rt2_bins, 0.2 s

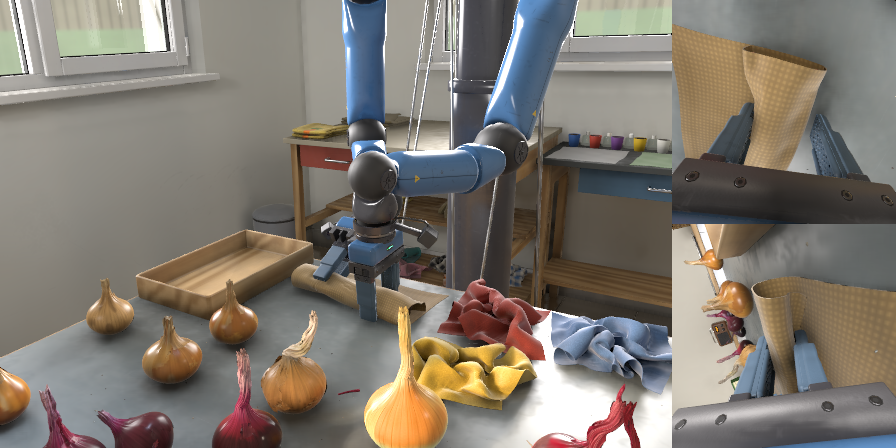R 504 -24 27, 90 1 -44, -44 -2 -90, 25. L 516 101 19, -8 0 -100, 100 3 -8, 61. Base. Camera 1262 589 452, -75 -58 -31, -60 80 -3

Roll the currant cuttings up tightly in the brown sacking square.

0 128 128 128 128 128 128 193 130 128 128 128 128 128 99 128 128 128
